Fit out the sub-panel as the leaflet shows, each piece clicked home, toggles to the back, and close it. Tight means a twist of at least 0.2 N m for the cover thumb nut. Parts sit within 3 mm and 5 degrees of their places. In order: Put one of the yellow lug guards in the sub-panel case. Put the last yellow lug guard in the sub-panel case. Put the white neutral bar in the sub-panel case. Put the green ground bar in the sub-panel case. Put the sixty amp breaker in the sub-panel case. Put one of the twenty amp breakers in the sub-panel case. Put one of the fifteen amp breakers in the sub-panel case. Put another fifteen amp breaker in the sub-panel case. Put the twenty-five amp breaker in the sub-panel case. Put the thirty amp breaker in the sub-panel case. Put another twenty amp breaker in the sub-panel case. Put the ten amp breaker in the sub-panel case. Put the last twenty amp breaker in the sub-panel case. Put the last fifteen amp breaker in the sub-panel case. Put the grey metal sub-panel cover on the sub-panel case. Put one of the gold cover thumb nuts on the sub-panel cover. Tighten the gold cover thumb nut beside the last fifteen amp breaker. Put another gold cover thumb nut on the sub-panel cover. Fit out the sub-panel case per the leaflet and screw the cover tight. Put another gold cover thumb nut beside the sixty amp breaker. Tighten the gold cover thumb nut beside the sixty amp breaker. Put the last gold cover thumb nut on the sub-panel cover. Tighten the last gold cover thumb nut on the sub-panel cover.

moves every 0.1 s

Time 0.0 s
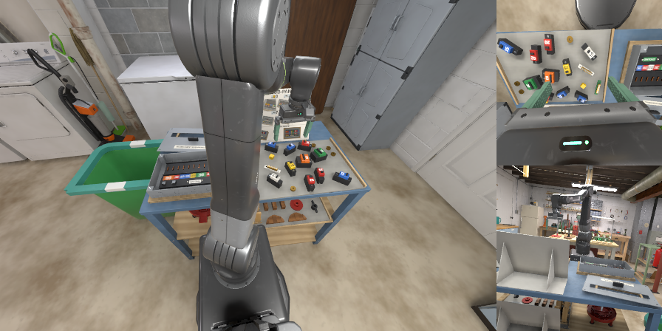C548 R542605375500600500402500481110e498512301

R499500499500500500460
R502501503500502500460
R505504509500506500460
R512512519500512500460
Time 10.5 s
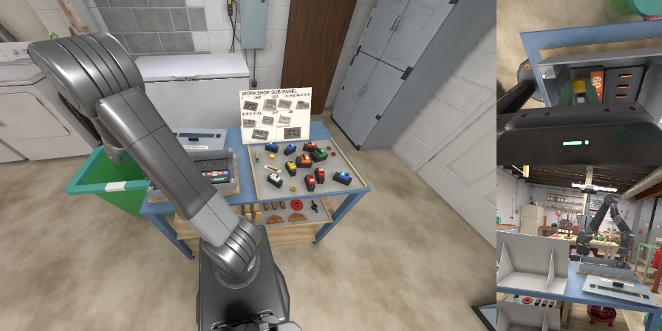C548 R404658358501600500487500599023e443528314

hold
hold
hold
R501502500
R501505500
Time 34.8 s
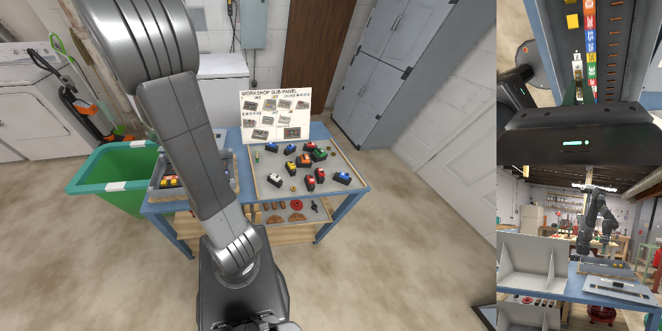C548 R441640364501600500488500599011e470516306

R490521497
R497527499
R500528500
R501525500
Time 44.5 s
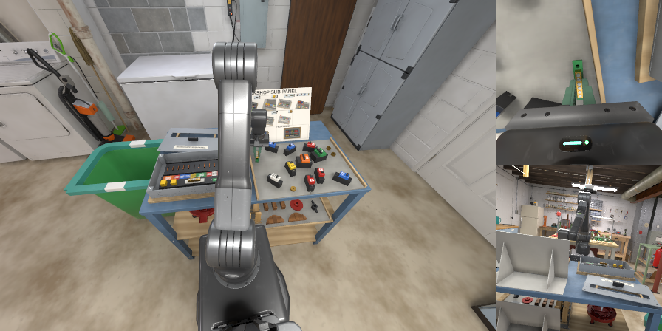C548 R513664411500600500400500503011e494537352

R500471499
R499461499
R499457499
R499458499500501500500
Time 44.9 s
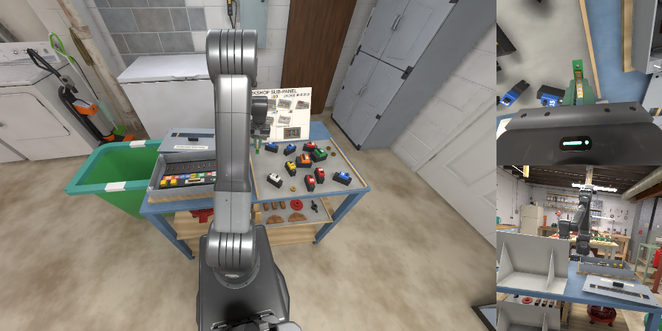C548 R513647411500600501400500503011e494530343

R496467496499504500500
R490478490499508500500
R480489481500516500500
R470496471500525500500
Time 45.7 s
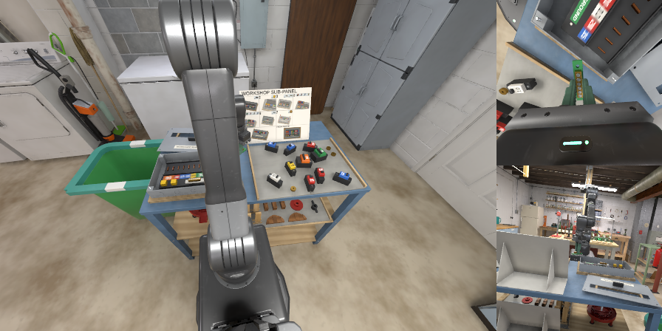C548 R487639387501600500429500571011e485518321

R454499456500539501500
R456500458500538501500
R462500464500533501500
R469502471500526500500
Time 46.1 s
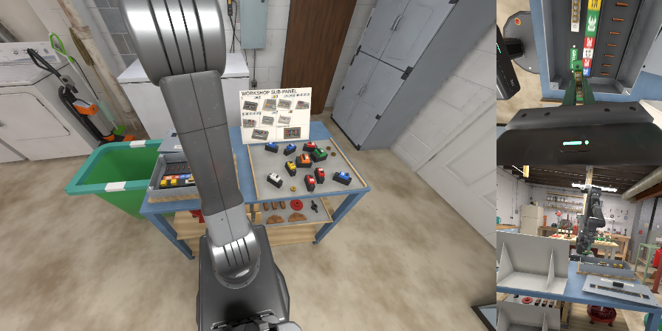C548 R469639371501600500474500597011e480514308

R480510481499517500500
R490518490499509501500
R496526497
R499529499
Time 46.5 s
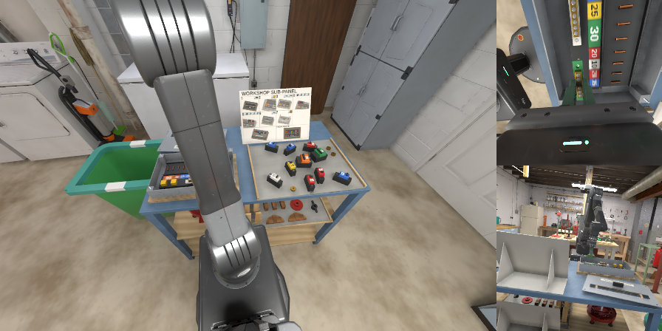C548 R465649366500600499486501599011e476516311

R500525500
R501518500501500500500
R501510499
hold
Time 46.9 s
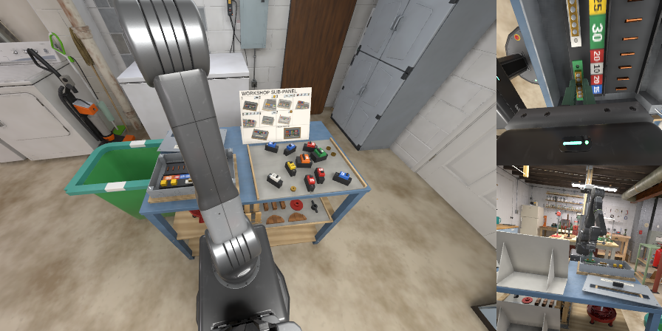C548 R465656366500600500486500599011e473519318

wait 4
R501499500
hold
hold
hold
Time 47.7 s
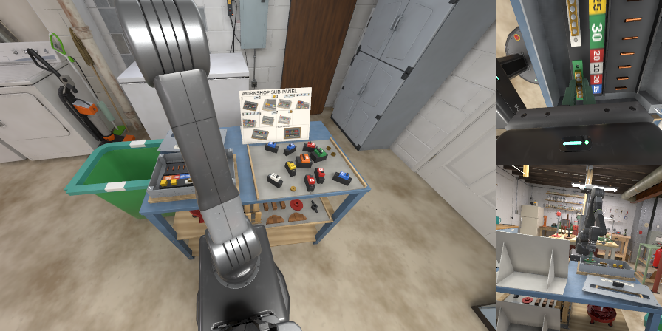C548 R465656367500600500486500599011e473519318

R500503500
R501507500
R501508500
R500506499
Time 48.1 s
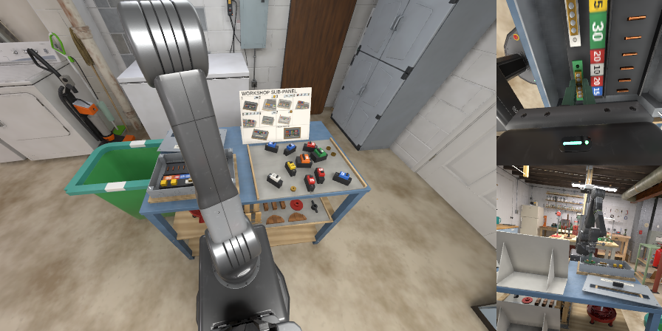C548 R465658367500600500486500599011e471520320

R500503499
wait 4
R499503499
hold
hold
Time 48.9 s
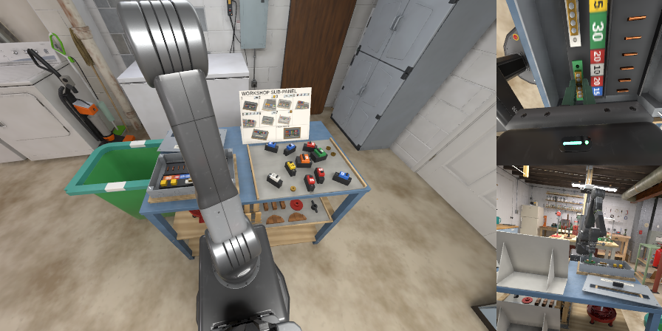C548 R465658367500600500486500599011e471520320

R499502499
hold
R499499499
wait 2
R500502499
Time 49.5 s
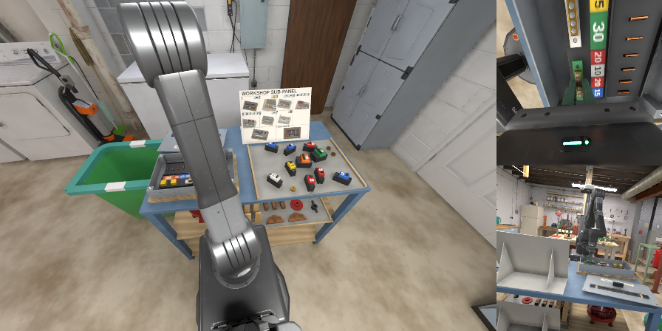C548 R465659367501600500486500599011e471520321

R501504500
R501506500
R501509500
R501511500
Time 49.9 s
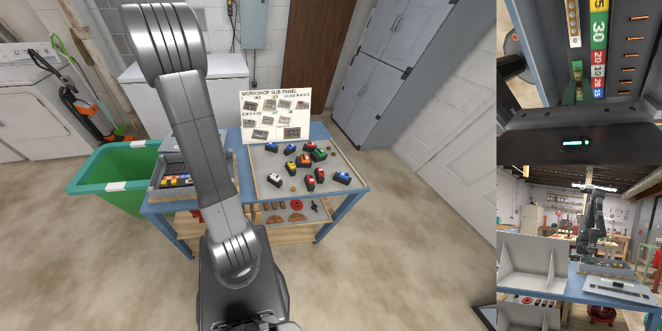C548 R465660367500600500486500599011e470521322

R500512500
R500513500
R500512500
R501507500
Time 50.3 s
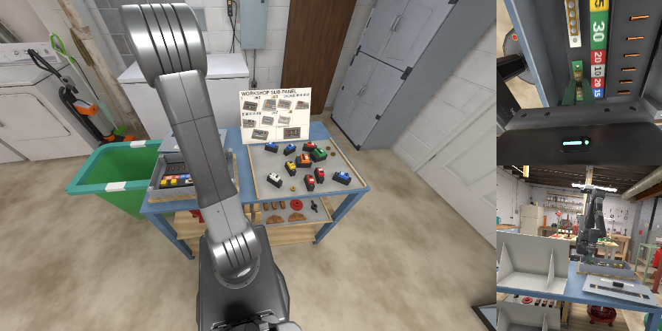C548 R465660367500600500486500599011e470521322

R501501500
R501499500
R500497500
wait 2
R501498500
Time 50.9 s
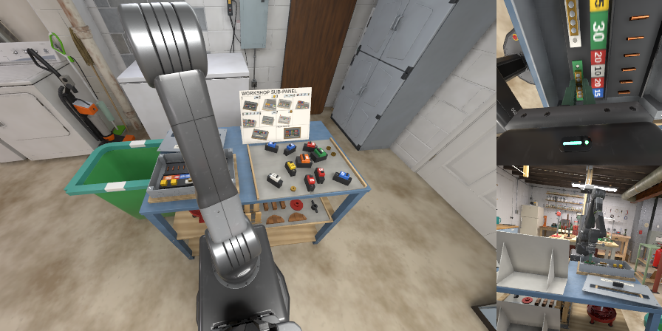C548 R465660367500600500486500599011e471520321

R501500500500500500514
hold
hold
hold
hold
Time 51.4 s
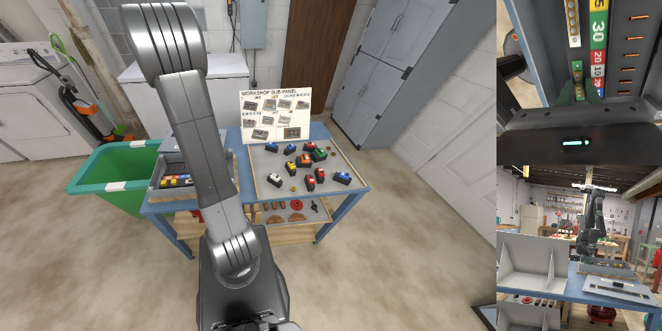C548 R465660367500600500486500599025e471520321

hold
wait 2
R500493499
R500484499
R500472499
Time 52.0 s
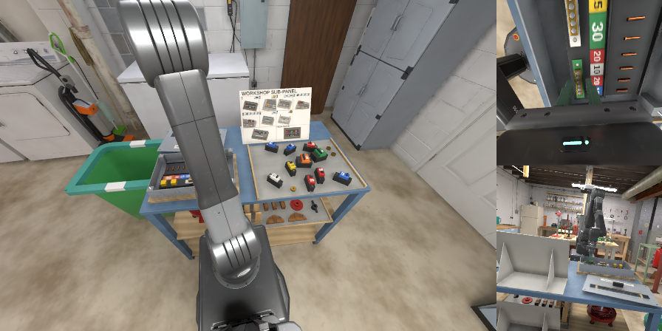C548 R465656367500600500486500599025e472519318

R501464499
R505467500500499500500
R510475502500497500529
R521486506500492500500
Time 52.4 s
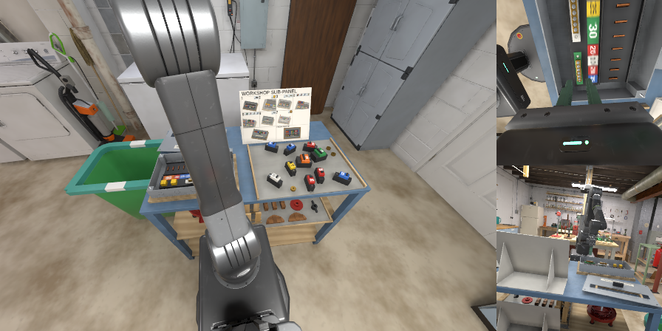C548 R467643367500600500484500599025e479514307

R535496509499487500500
R548500513499482500500
R557500516500479500500
R561500516501478499500
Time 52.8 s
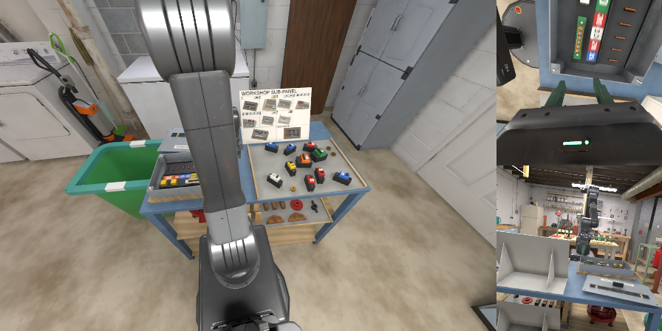C548 R487642373499600500460500592054e485515311

R562500516500477499500
R561500517500477499500
R561500517500477499500
R562500516500477499500
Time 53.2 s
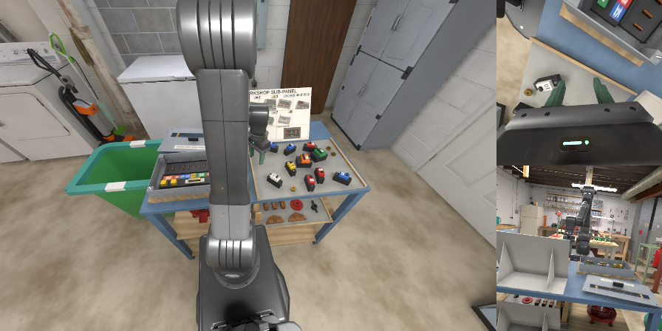C548 R513642381500600500431500572054e494517319

R562500516500477499500
R562500517501477499500
R561500517501477499500
R561500516500477499500
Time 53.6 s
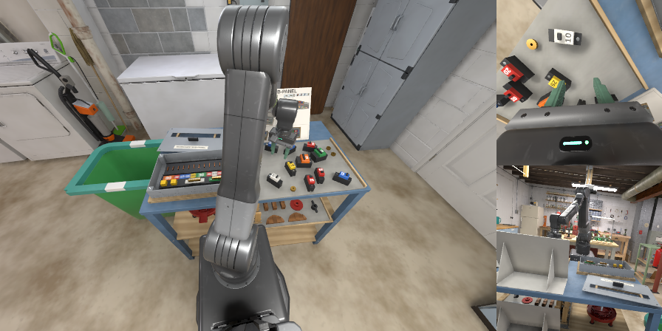C548 R540642388500600500410499544054e505522328

R561500516500477499500
R558501516500478500500
R553502514500480500500
R541509511500484499500
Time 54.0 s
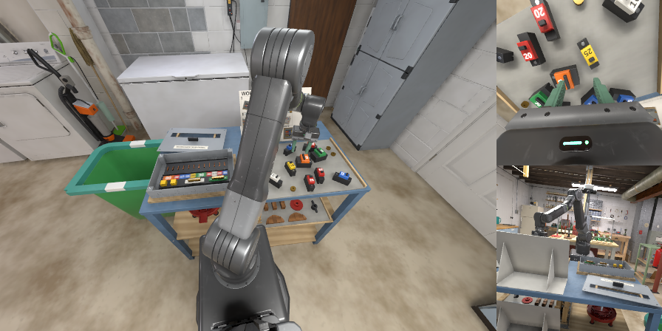C548 R566642396499600500401499512054e519530337

R528516507500489499500
R514517503501494499500
R505513500
R500507499
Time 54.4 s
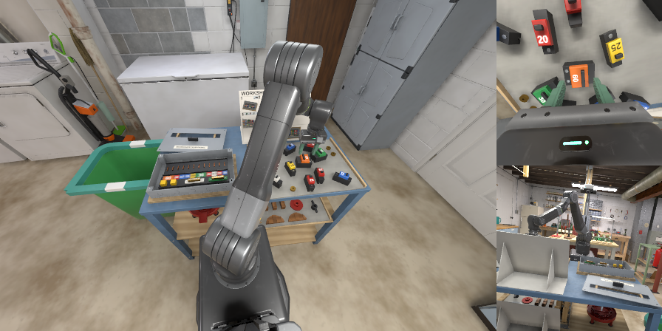C548 R574649398500600500400500501054e524535341

hold
hold
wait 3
R498498499
hold
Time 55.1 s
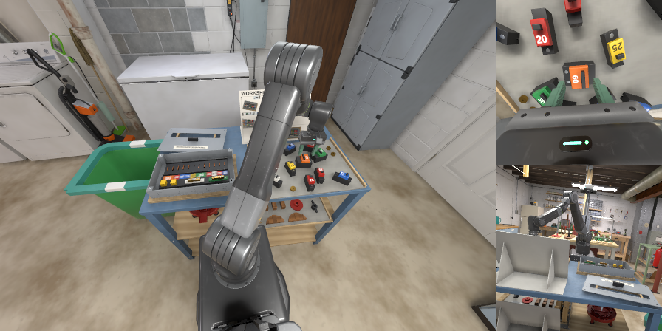C548 R574650398500600500400500502054e524535342

hold
hold
R499506499
R500513499
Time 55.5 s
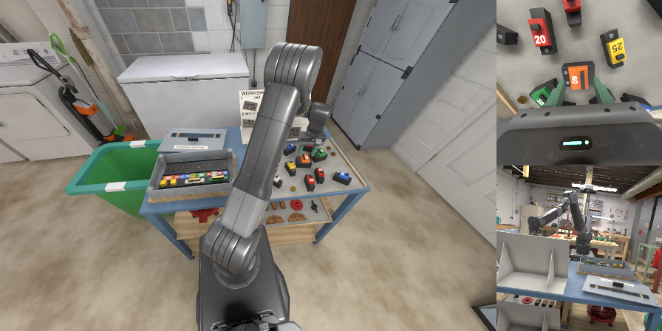C548 R574652398500600500400500502054e525536342

R500518499
R499519499
R499513499
R499504499
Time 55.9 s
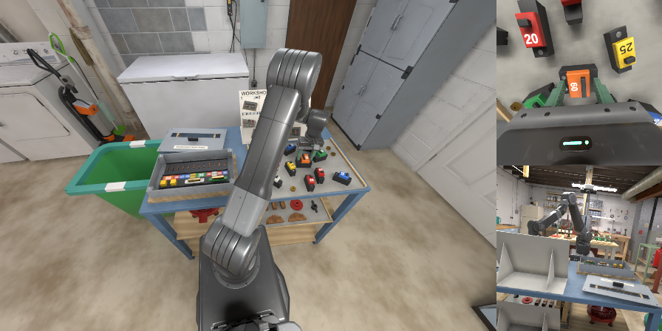C548 R574658398500600500400500502054e526539345

hold
R499499499500500500460
R499499499500500500460
R499499499500500500460
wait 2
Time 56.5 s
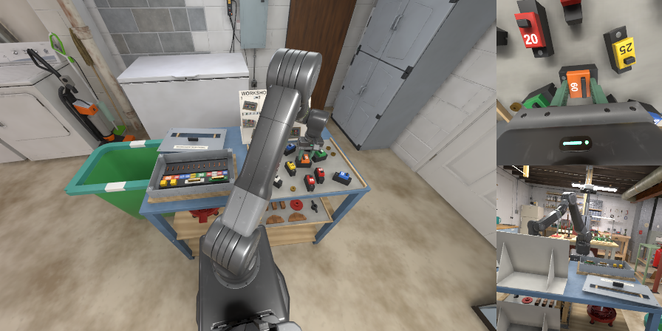C548 R574658398500600500400500502040e526539345

R500499499500500500490
R500499499500500500490
R499499499500500500490
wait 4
R500493499
R500484499
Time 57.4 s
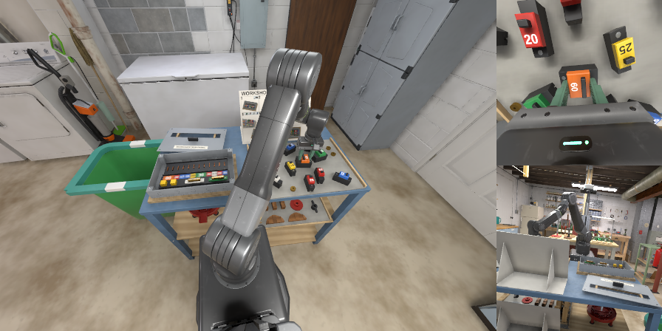C548 R574657398500600500400500502040e526539345

R499470498
R499459499
R499455499
R499457499
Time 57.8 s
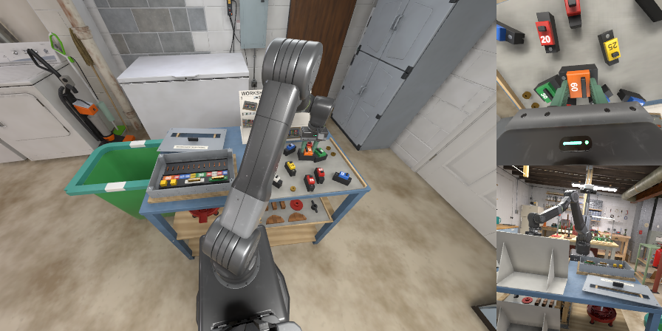C548 R574642398500600500400500502040e523533339

R494466499500502500500
R486477498500504500500
R472489497500506500500
R459495496500509500500
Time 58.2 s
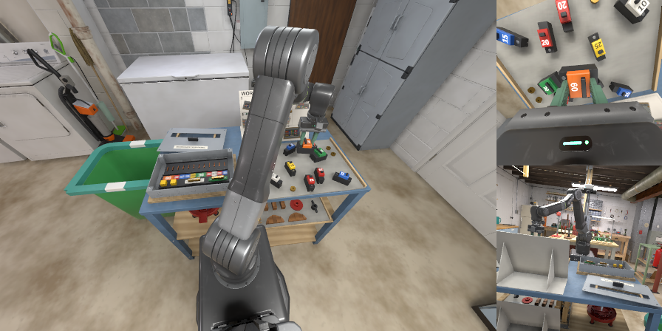C548 R567632397500600500400500507040e517528334

R447498495500512500500
R440499494500514500500
R437498493500515500500
R436498493500515500500
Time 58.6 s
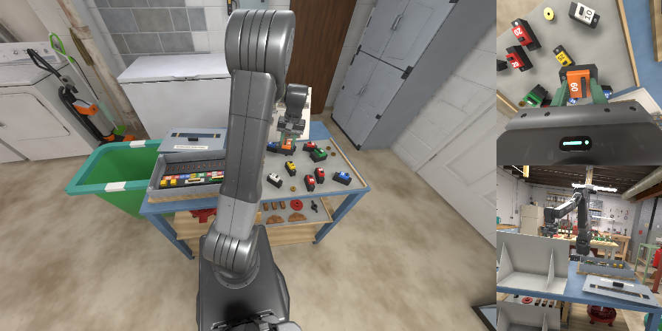C548 R542632395500600500404500528040e505522327

R436499494500515500500
R436499494500515501500
R437498494500515501500
R437498494500515500500
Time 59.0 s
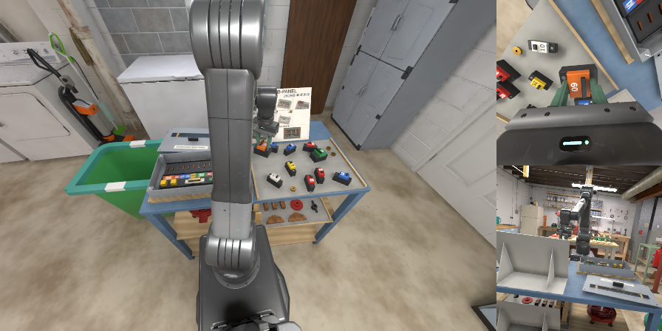C548 R515632392500600500413501549040e494518321

R437499494500515500500
R437499494500514501500
R437498495501514501500
R436499495501515501500
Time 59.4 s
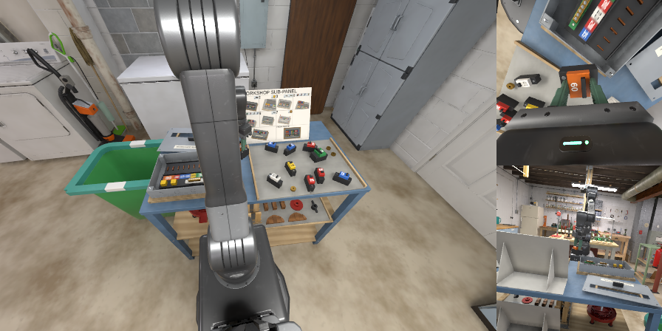C548 R487632390501600500426501567040e485517316

R436499495500515501500
R437499495500515501500
R437499495500515500500
R436499495500515500500
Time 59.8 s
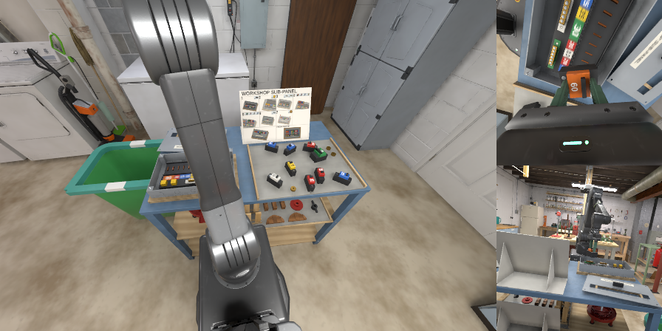C548 R459632387501600500443501583040e475517315

R436499495500515501500
R437499495500515501500
R437499495500515501500
R437499495500515501500
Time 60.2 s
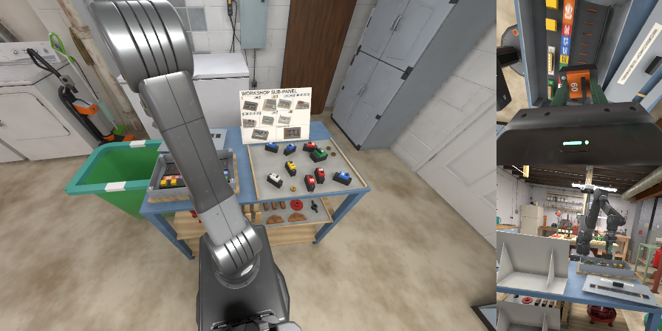C548 R431632385501600500464501593040e464520316

R439498495500514501500
R444499496501513501500
R456502497500511500500
R468505498500507500500
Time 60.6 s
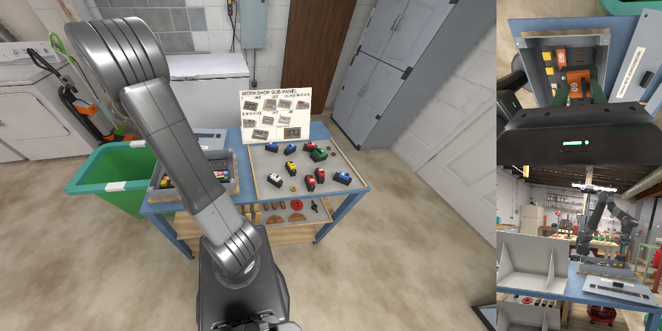C548 R408632382501600500483500599040e453525318

R483514499500504501500
R494523499
R500527500
R501526500
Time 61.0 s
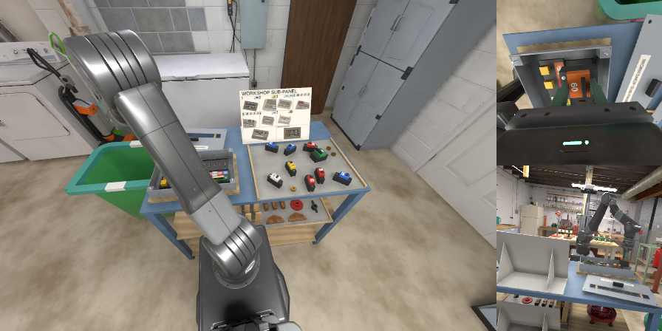C548 R403642382500600500487500599040e447529321

R501517499
R501507499
R502501499
hold
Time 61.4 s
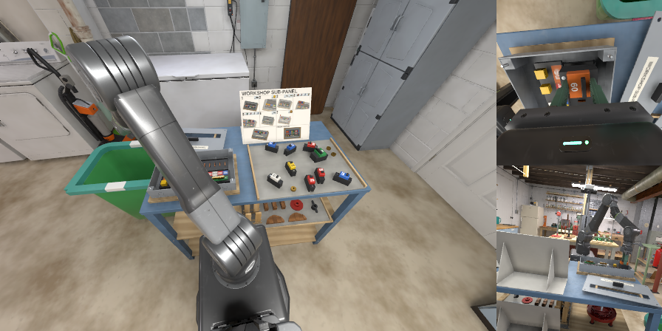C548 R403647382500600500487500599040e445531323

hold
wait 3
R502498499
R503498499
hold
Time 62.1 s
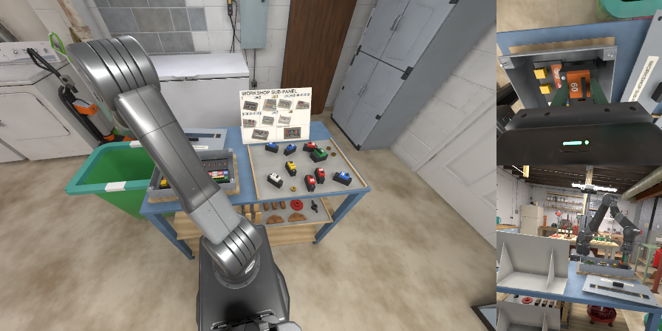C548 R403647382500600500487500599040e445531323

hold
R501499499
hold
R501502499
R501506499
R501509499
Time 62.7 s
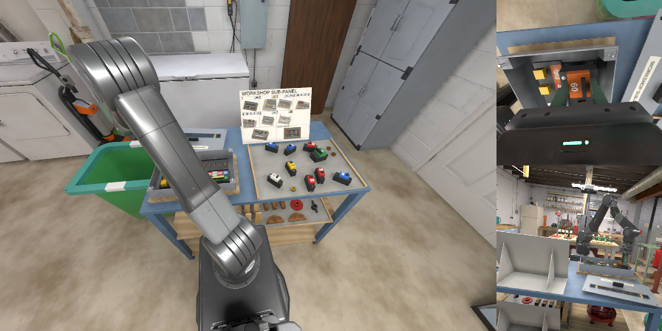C548 R403649382500600500487500599040e444531324

R501508499
R501506499
R501506499
R501506499
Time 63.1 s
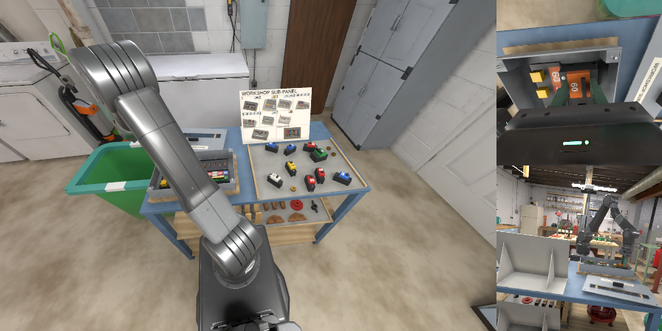C548 R403652382500600500486500599040e443532325

R501509499
R501512499
R501513499
R501513499
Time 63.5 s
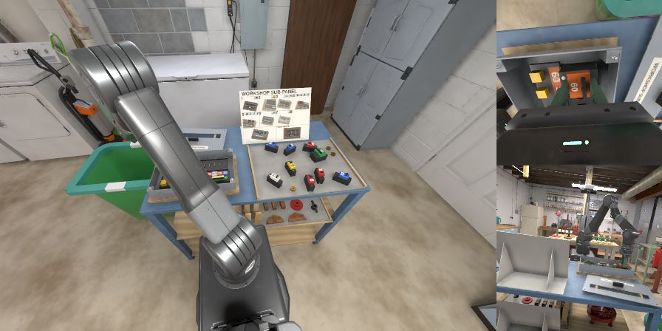C548 R403652383500600500486500599040e442533326

R501512499
R501507499
R501502499
R501499499
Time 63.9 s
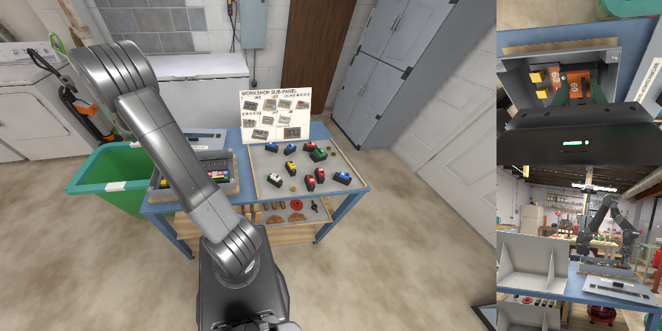C548 R403652382500600500486500599040e443532325

R501497499
hold
hold
R501498499
R501500499500500500514
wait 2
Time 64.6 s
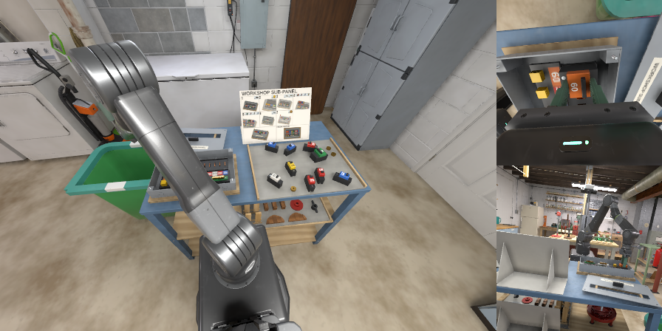C548 R403652382500600500486500599040e443532325

hold
hold
hold
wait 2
R502493499
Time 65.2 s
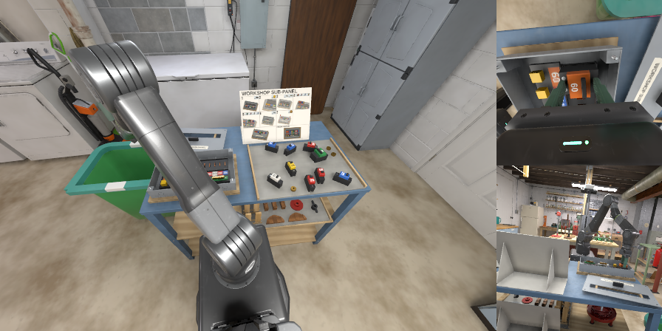C548 R403652382500600500486500599054e443532325

R502484499
R501473500500500500500
R503468499
R511475498
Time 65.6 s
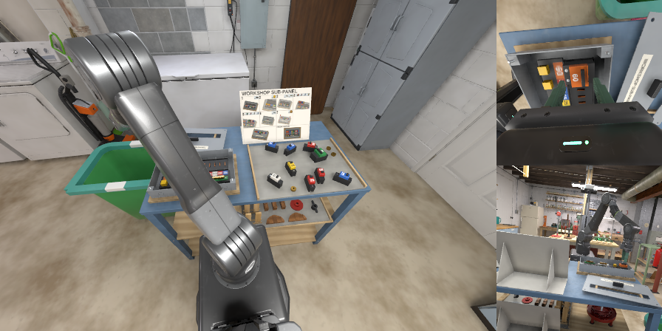C548 R404641382500600500486500599054e447529321

R521484497
R535493495500501500500
R548498493
R558499492
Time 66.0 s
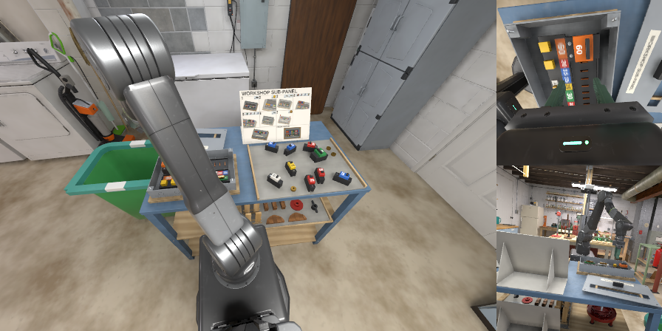C548 R421638380500600500487500599054e456523318

R562499492500501500500
R564499492
R564499492500501499500
R564499491500501499500
